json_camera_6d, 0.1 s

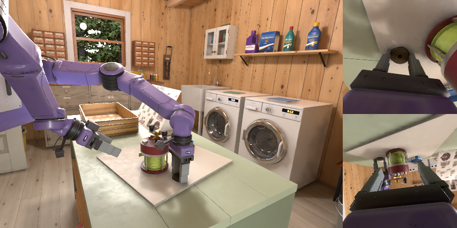R -207 113 673, 68 47 56, -53 -22 82, 94. L 29 217 691, -4 97 24, -43 -23 87, 48. Base. Camera 394, 4 -97 -23
{"right": {"position": [-0.207, 0.113, 0.673], "rotation": [-0.509, 0.855, -0.102, -0.528, -0.217, 0.821], "gripper": 0.094}, "left": {"position": [0.029, 0.217, 0.691], "rotation": [-0.902, 0.066, -0.426, -0.429, -0.230, 0.874], "gripper": 0.048}, "base": [0.000, 0.000, 0.000]}

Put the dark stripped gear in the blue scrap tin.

{"right": {"position": [-0.207, 0.113, 0.674], "rotation": [-0.509, 0.855, -0.102, -0.528, -0.216, 0.821], "gripper": 0.094}, "left": {"position": [0.029, 0.210, 0.689], "rotation": [-0.902, 0.066, -0.426, -0.429, -0.229, 0.874], "gripper": 0.038}, "base": [0.000, 0.000, 0.000]}
